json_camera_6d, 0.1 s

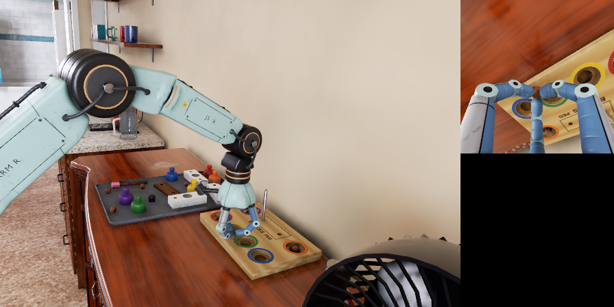R 7 205 880, -7 95 30, 57 -20 79, 12, tips 0 -15 132, 12 6 132, -12 7 132. Base. Camera 1480, 6 -95 -30
{"arm": {"position": [0.007, 0.205, 0.880], "rotation": [-0.815, -0.228, 0.533, 0.575, -0.205, 0.792], "gripper": 0.012, "thumb": [0.000, -0.015, 0.132], "index": [0.012, 0.006, 0.132], "middle": [-0.012, 0.007, 0.132]}, "base": [0.000, 0.000, 0.000]}

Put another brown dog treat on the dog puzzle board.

{"arm": {"position": [0.052, 0.213, 0.861], "rotation": [-0.815, -0.222, 0.535, 0.576, -0.206, 0.791], "gripper": 0.000, "thumb": [0.000, -0.012, 0.130], "index": [0.008, 0.003, 0.129], "middle": [-0.008, 0.004, 0.129]}, "base": [0.000, 0.000, 0.000]}
